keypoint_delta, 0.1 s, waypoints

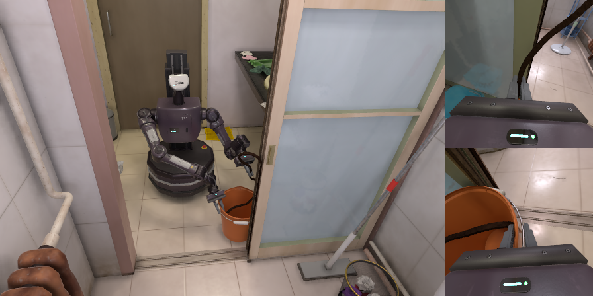R 48 1314 1235, 37 70 -60, -91 14 -40, 20. L 205 1028 1253, 37 41 -84, -92 1 -40, 4. Camera 1556, 2 56 83, 100 -4 0

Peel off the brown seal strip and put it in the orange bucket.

R501500500494500497503498501 L501544499490515506483515501
